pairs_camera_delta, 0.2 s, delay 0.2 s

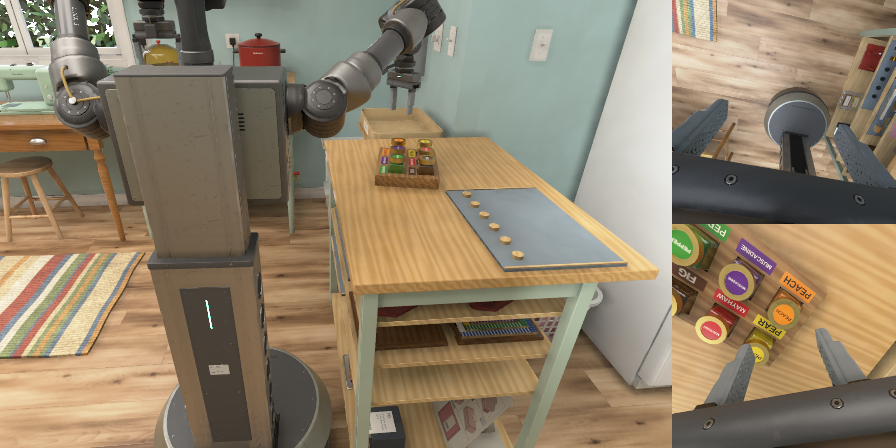R 222 -392 1426, -1 87 49, -64 -38 67, 64. L -549 -506 1322, -1 87 49, 100 -2 5, 110. Base. Camera 1390, 1 -87 -49

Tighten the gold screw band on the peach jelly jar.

done
